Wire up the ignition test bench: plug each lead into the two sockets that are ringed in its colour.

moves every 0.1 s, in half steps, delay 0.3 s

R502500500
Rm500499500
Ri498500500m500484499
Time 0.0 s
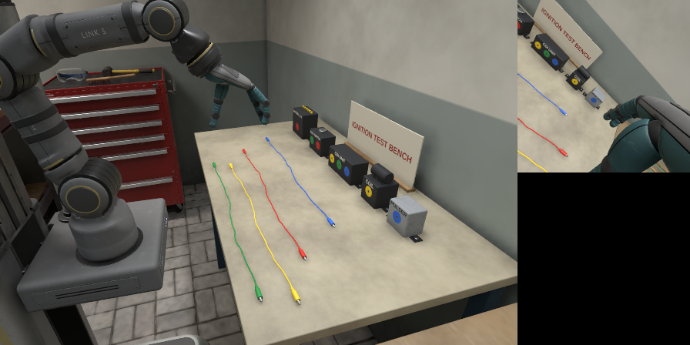C528 R487549402500600500598500520080t513490603i518589604m503590605e386520396

Ri496500500m500463488
Ri496500500m501453468
Ri497500500m502464463
Rm501484473
Rm501496488
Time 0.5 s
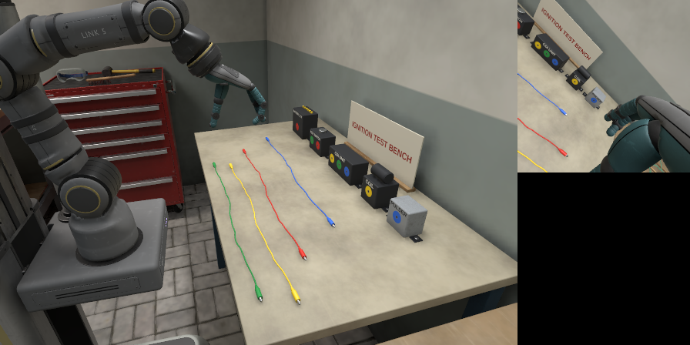C528 R487549403500600500598500520065t513490603i514589604m504545585e386520396

Rm500499494
Rm500500496
Rm500500497 B505502502
B517507507
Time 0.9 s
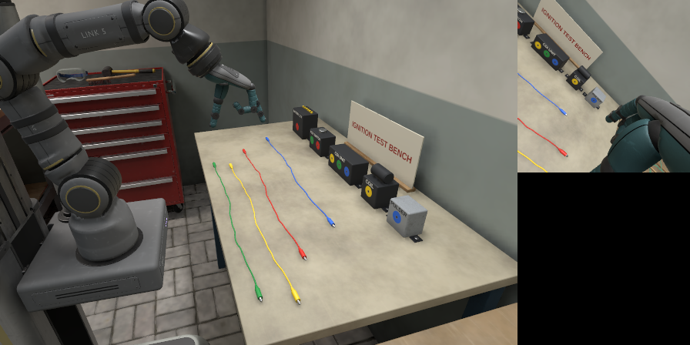C528 R487549403500600500598500520060t513489603i513589604m505537565e386520396

B532513513
B543518517
B546519518
B540516516
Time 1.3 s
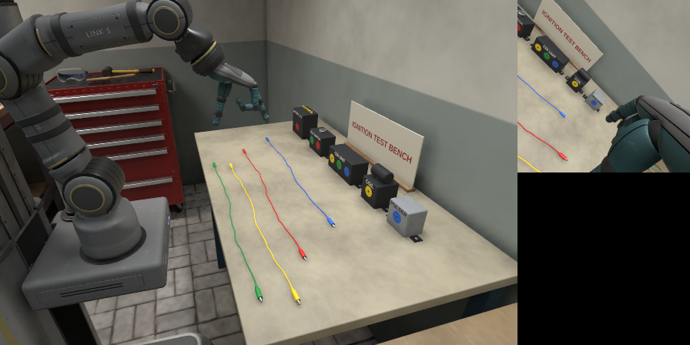C528 R495549410500600500598500522061t513489603i513589604m505537562e392520400

B527511511
B512505505
hold
hold
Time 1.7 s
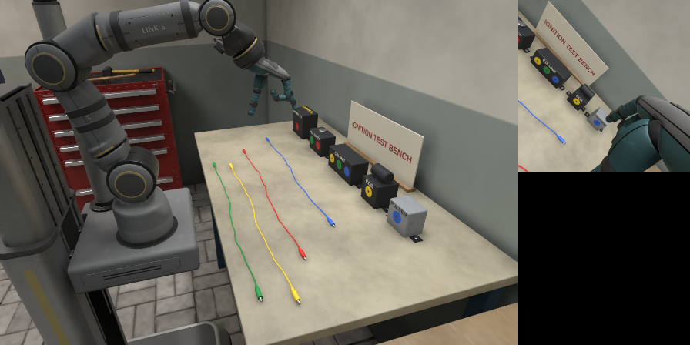C528 R508549423500600500597500526061t513489603i513589604m505537562e406520410

hold
hold
hold
hold
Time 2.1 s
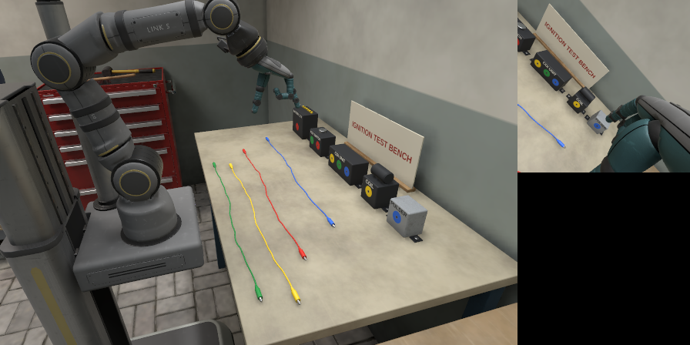C528 R507549423500600500597500526061t513489603i513589604m505537562e407520410

R512522504500522500500t500503501i500497501
R522544509502544500500t500508501i500492501
R530560511502564500500t500511497i500489496
R532562511504570500500t500511493i500487490
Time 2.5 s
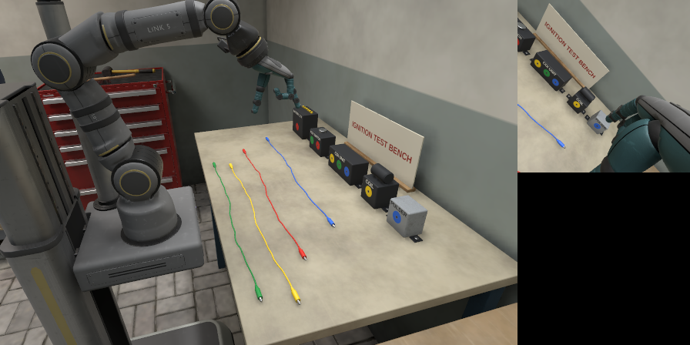C528 R507549423500600500597500524060t513490603i513588604m505537562e407520410

R532560511504574500500t500511488i500489487
R530560511504574498500t500510489i500490491
R528556511502574498500t501512493i501490496
R528554511502574498500t501511497i501491499
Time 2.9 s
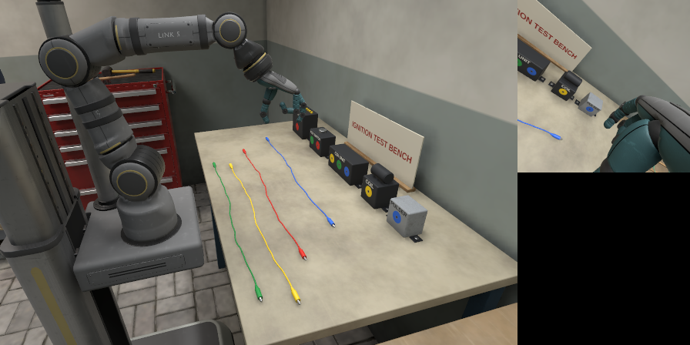C528 R512560425500600502599500486037t513504598i513571596m505537562e409519416

R526552509502574498500t501509498
R526552509502574498500t501509499i501494499
R526550509502574496500t500504500i500499500
R526550509502574496500t500502499i501493497m500500499
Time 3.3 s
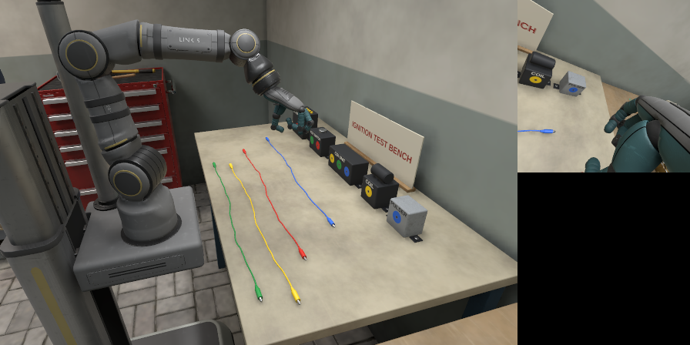C528 R517569427501600502584500446019t514517591i514560592m505537562e416518420

R524548509502576496500t500496500i500498500m501500500
R524548509502576496500t500501500i500498501m500500501
R524548509502574496500t500505499i500495499m500500499
R524550509500574496500t502518493i503484492m500500498
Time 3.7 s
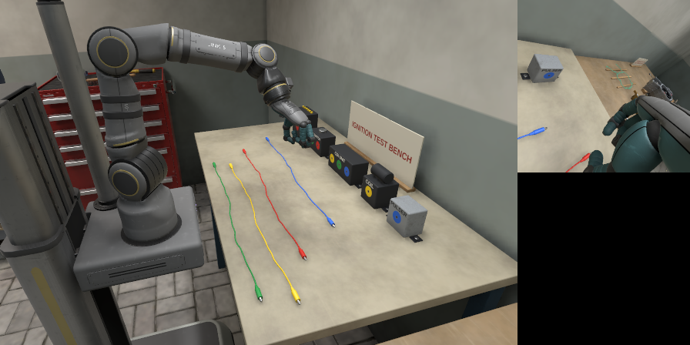C528 R521577429504600502553500415012t514521590i515555590m505537562e431517419

R524550511500574496500t500501500i500499500m499500500
R524550511500574498500i499506503m500500501
R524550511500574498500
R524552509500574498500i499505501
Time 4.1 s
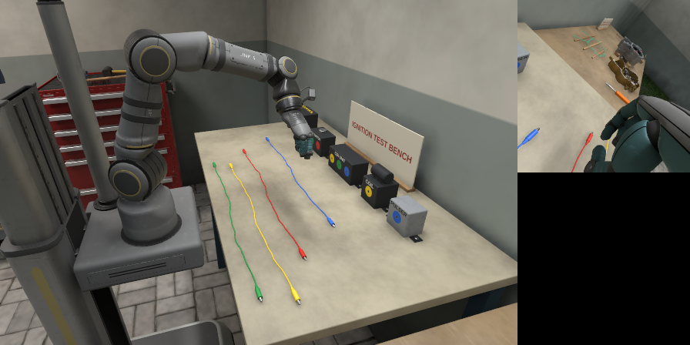C528 R524586430506600501513500401000t515531587i516546587m505536561e450521417

R526552509498574496500
R526554511498574496500
R526554511498574496500e569564530
R526556511498574498500e561568540
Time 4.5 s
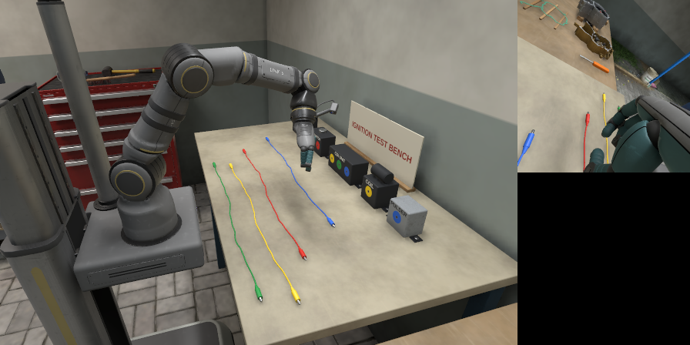C528 R528594432507600498470500405010t514524590i514555591m505537562e465530419

R528558511498574498500e553572548
R528560513498572498500e551578549
R530560513498570498500e547586545
R530560511498564498500e541592547
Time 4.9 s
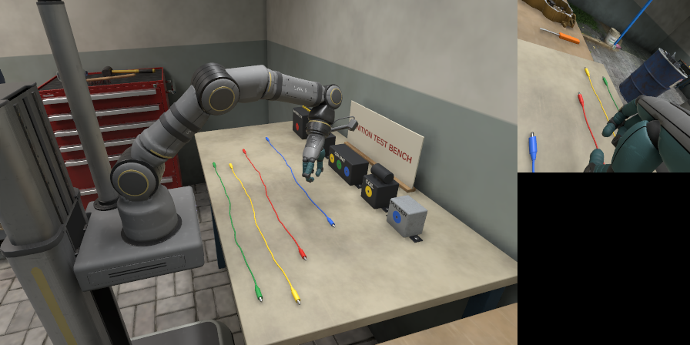C528 R533605434506600493428499430010t514523590i514556591m505537562e477541425

R522544509498546498500e527572539
hold
hold
R502500500
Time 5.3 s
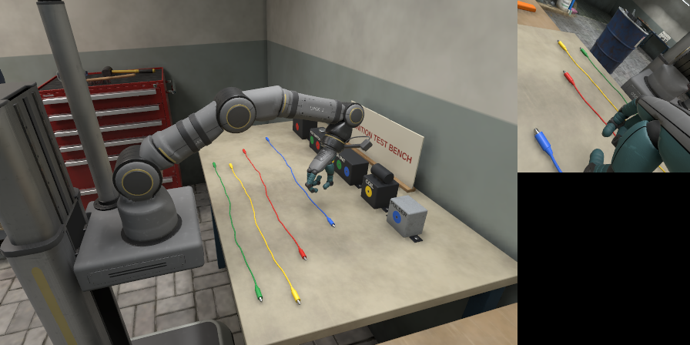C528 R537614436504599489410499457010t514523590i514556591m505537562e484556433

hold
hold
R500498498
hold
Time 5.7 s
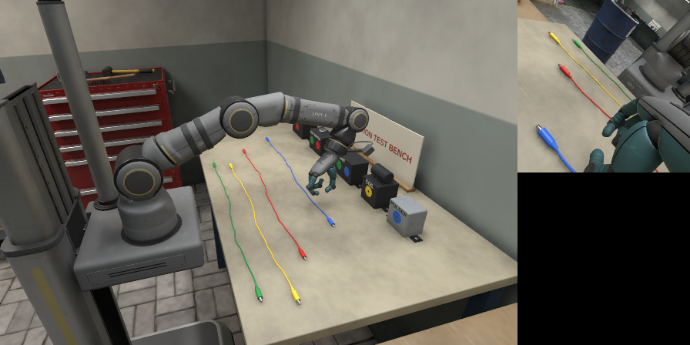C528 R538615436504599489408500460010t514523590i514556591m505537562e484558434

R500500496
R506518486502506500500
R513540474502514498500
R517560462502522498500
R519568461500526500500
R515562468500520500500
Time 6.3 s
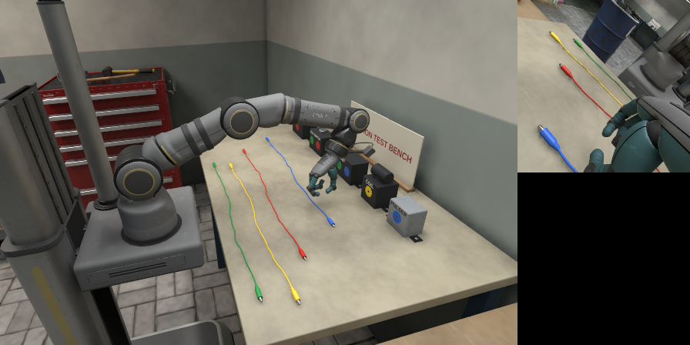C528 R539617434504599490407500463010t514523590i514556591m505537562e485559433

R511552478500512500500
R504532488
R502516494
hold
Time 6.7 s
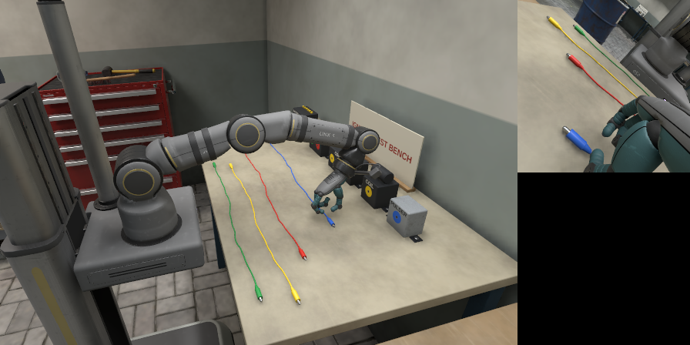C528 R541628429503599489403500474010t514523590i514556591m505537562e489569432

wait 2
R500500500
R500504500
R500506502
R500508502
R500508500
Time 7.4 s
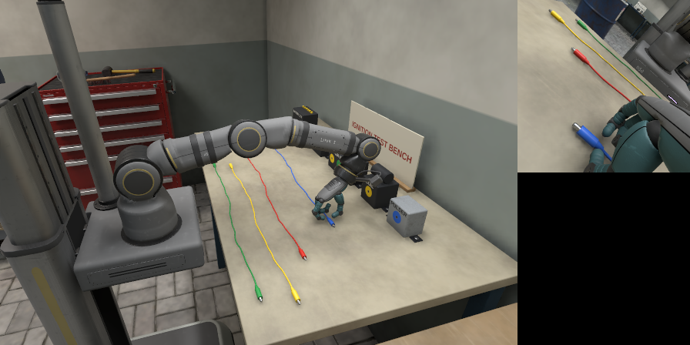C528 R542630428503599489403500475010t514523590i514556591m505537562e489570432

R498508498
R498508498
R500508500
R500510500
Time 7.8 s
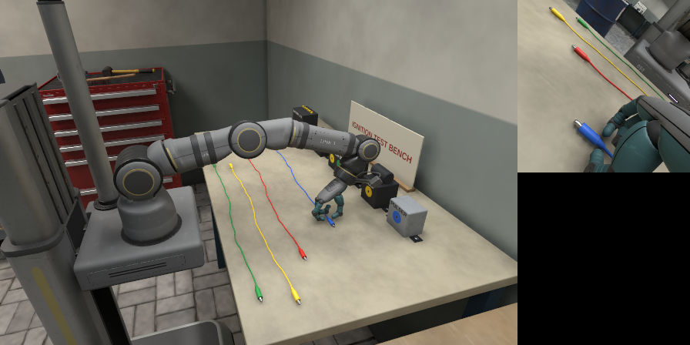C528 R542631429503599489403500475010t514523590i514556591m505537562e489571432

R500498500
Ri500500501
hold
hold
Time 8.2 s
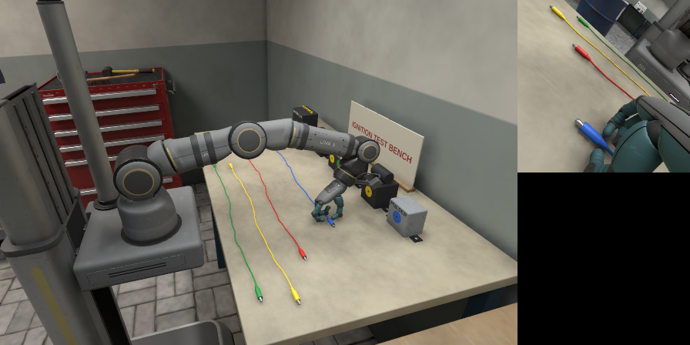C528 R542632429503599489403501475010t514524590i515556591m505537562e489571432

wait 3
R500502498
hold
hold
R500502500500498500500t500505500i500495500
R500502500500496500500
R500502500500494500500
R500502498500494500500i500495500
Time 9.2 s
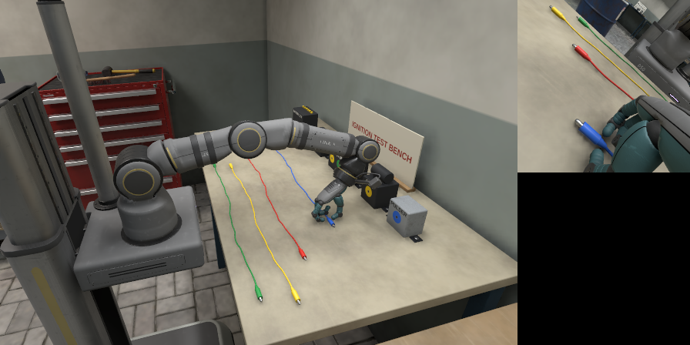C528 R542632429503599489403500475009t514524590i515555591m505537562e489571432

R500502498500494500500
R500502498500494500500t500501500i500495500
R500502500500492500500t500502500i500496500e496496512
R500498500t500503500i500496500e494496514
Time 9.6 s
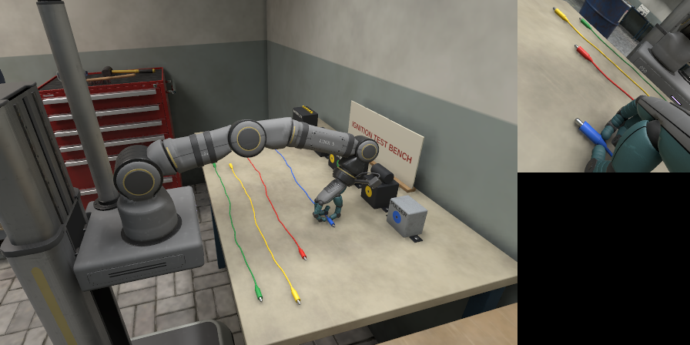C528 R541632429503599489404500472002t514528590i515549591m505537562e489570433

R500488500500494500500t500500499i500499499e494490510
R502472498500494500500t501505497i501495497m500500498
R502452494500482498500t502508495i502492494m500500497
R504442488502466496500t501505498i501496498
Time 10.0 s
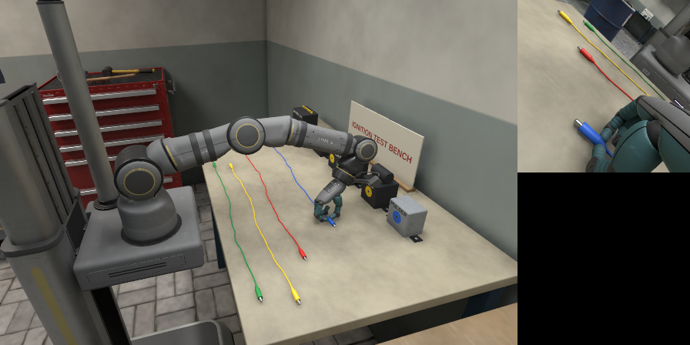C528 R541632429504599490405500468000t514529590i516546592m505537562e488569434

R509444476504450494500i500496498m500500497
R513456466504440494500i500496499
R517470456504434496500m500500497
R519484453504432496500i501495498
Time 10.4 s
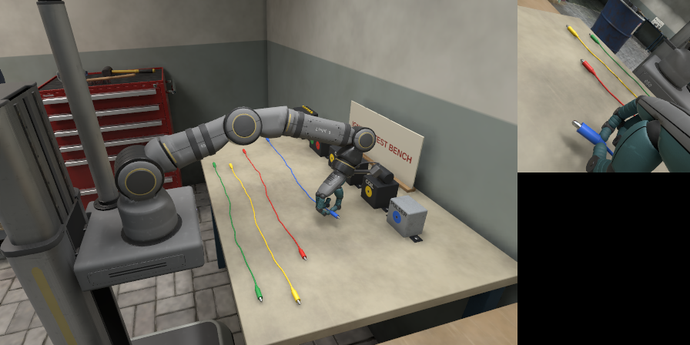C528 R542623427507599492412502453000t515530589i516545591m505537559e485561436

R519494451506432496500m500500497
R521502453506432496500t501505498i501494497
R525504455506432496500t501507497i501494496m500500498
R529506457506432496500t501509496i501492495m500501498
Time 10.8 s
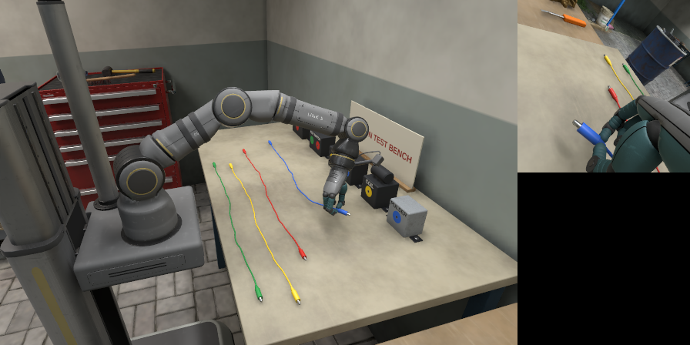C528 R546620420512599498436506424000t515530589i516545591m505537556e480551437

R537508463508434498500t501510496i501491495
R543508469508434498500t501510495i501490494
R553508479508434500500t501509496i500491494
R558508490506434500500t502508497i501492495
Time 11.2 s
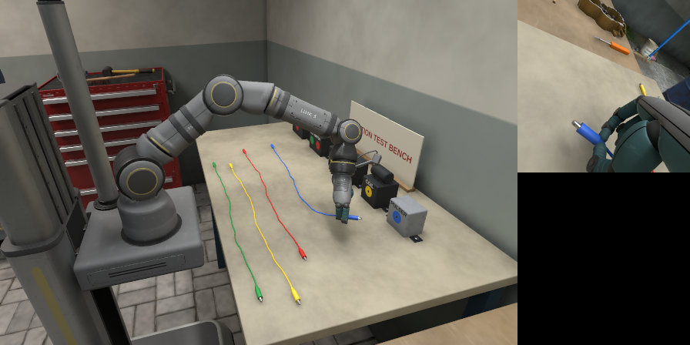C528 R550621413512599507470511405000t514531589i517544591m505537553e476544435

R564508500506446500500t502509496i501491494
R562510508504462500500t502510495i501490494
R546508507502480500500t502511494i502489493
R524504505
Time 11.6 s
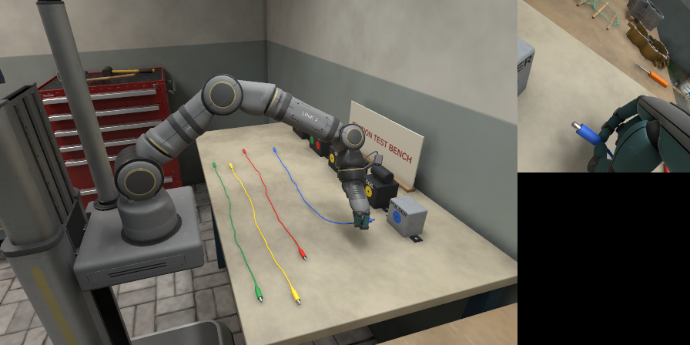C528 R559622411507599515507515401000t514531590i516544591m505538553e478545430

Rt502509496i502491495
R500498500502500498500t501506498i500494497
Rt501505498i501495497
hold
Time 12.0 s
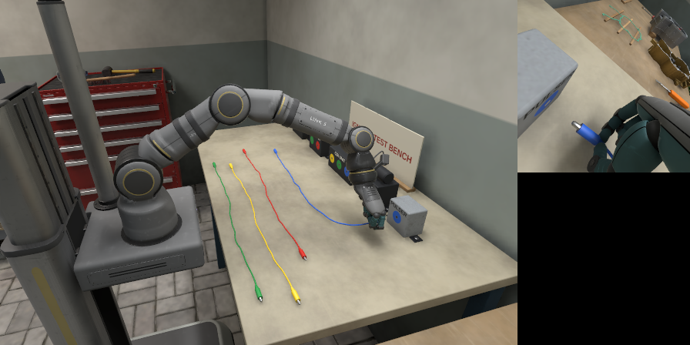C528 R565623412506598517516515402000t514531590i516544592m505538553e481549429

hold
R512500502
R522500505
R530500507
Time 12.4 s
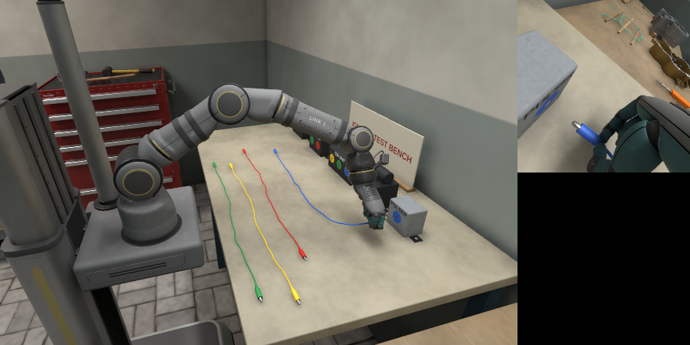C528 R565623412506598517516516403000t514530590i516545592m505538553e481548429

R530500507500498500500
R526498507
R520500505
R516500502
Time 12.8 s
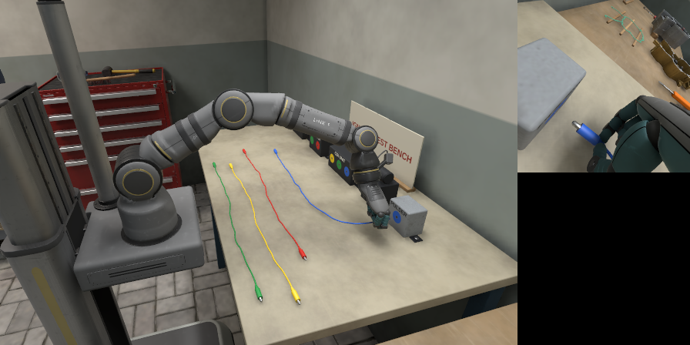C528 R569623413506598517516516403000t514530590i516545592m505538553e484553429

R514500502
R512498502
R510498502
R510498502
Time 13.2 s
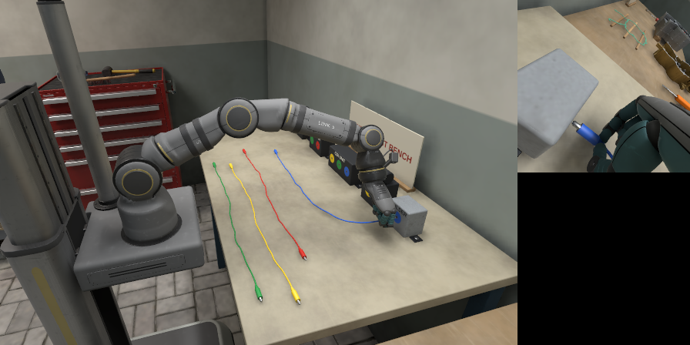C528 R572623414506598517516516403000t514530590i516545592m505538553e486557428

R510498504500500500500t501506498i501494497
Rt502507497i502492496
Rt502508496i502491495
R504500502t503509496i501490494
